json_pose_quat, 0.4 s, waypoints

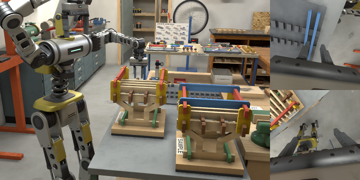R 300 -200 491, 0 0 -100, 0 -100 0, 110. L 243 435 137, 0 0 -100, -93 -37 0, 33. Base. Camera 1127 -1145 661, -47 82 -32, 87 50 1
{"right": {"position": [0.300, -0.200, 0.491], "rotation": [0.000, -1.000, 0.000, 0.000], "gripper": 0.110}, "left": {"position": [0.243, 0.435, 0.137], "rotation": [0.000, -0.828, 0.561, 0.000], "gripper": 0.033}, "base": [0.000, 0.000, 0.000]}

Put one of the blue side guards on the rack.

{"left": {"position": [0.218, 0.516, 0.082], "rotation": [0.002, -0.828, 0.561, 0.000]}}
